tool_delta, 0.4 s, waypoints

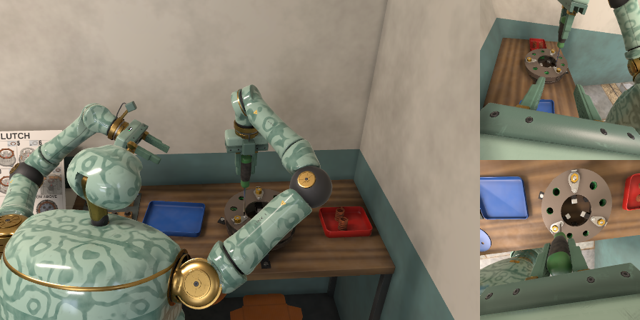R 27 719 1048, -1 100 2, 99 0 16, 29. L -216 706 1101, 88 42 -23, -26 0 -97, 52. Base. Camera 991, 1 55 84, 100 -2 0

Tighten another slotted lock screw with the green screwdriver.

R498502500502500401471 L499500499500501500500 B499499500
